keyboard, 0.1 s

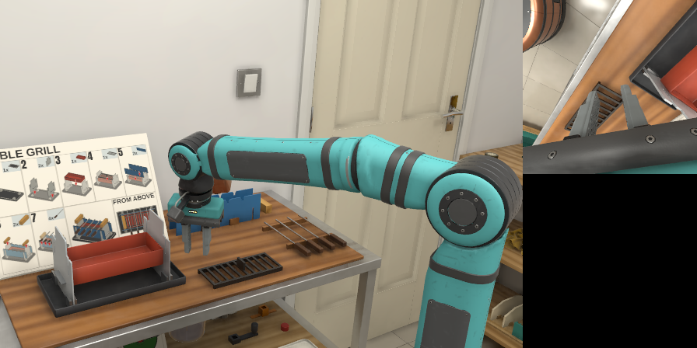R -107 607 1162, 2 99 14, -99 0 16, 30. Camera 742, 2 35 94, 100 -6 0

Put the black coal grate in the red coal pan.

> d13 f3 w11 k1 q4
